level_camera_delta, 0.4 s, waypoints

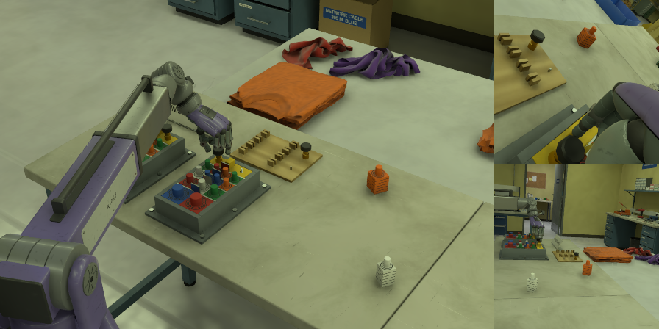R -105 1017 1511, 1 100 0, 96 -1 -29, 18, tips 14 21 121, 15 74 123, 6 35 82, -8 30 77, -18 31 69. Base. Camera 1115, -2 58 82, 100 3 0

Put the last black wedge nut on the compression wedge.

R502486500500500500501t500500500i500500500m500501504r500501500l500501501 B500500500
